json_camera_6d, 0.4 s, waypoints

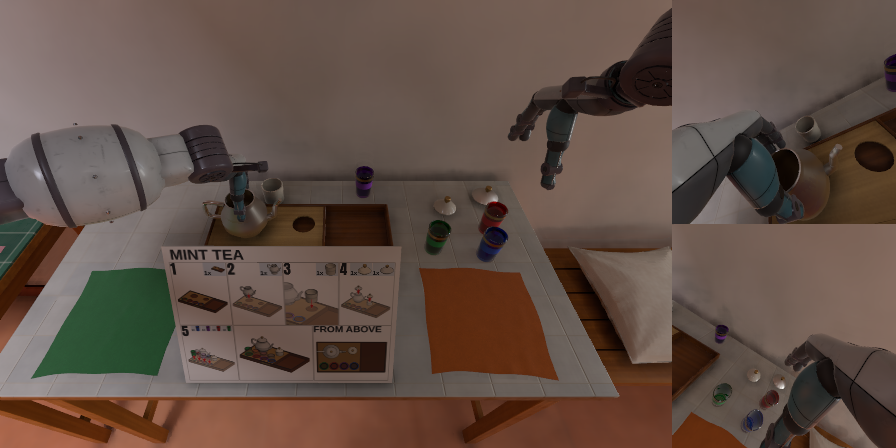R 367 -130 615, 1 66 75, 0 -75 66, 119, tips 21 -14 152, 30 130 154, 6 130 154. L -240 -64 834, -3 66 75, 17 74 -65, 89, tips 22 -3 153, 30 -112 155, 5 -113 155. Base. Head 0 49. Camera 724, 0 -66 -75
{"right": {"position": [0.367, -0.130, 0.615], "rotation": [-1.000, 0.003, 0.005, 0.001, -0.747, 0.665], "gripper": 0.119, "thumb": [0.021, -0.014, 0.152], "index": [0.030, 0.130, 0.154], "middle": [0.006, 0.130, 0.154]}, "left": {"position": [-0.240, -0.064, 0.834], "rotation": [0.986, -0.106, 0.131, 0.166, 0.740, -0.652], "gripper": 0.089, "thumb": [0.022, -0.003, 0.153], "index": [0.030, -0.112, 0.155], "middle": [0.005, -0.113, 0.155]}, "base": [0.000, 0.000, 0.000], "head": [-0.001, 0.849]}

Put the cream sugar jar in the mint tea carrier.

{"right": {"position": [0.367, -0.130, 0.615], "rotation": [-1.000, 0.003, 0.005, 0.001, -0.747, 0.664], "gripper": 0.119, "thumb": [0.021, -0.014, 0.152], "index": [0.030, 0.130, 0.154], "middle": [0.006, 0.130, 0.155]}, "left": {"position": [-0.233, -0.102, 0.825], "rotation": [0.976, -0.147, 0.162, 0.218, 0.714, -0.666], "gripper": 0.086, "thumb": [0.022, -0.005, 0.153], "index": [0.030, -0.110, 0.155], "middle": [0.006, -0.112, 0.155]}, "base": [0.000, 0.000, 0.000], "head": [-0.001, 0.849]}
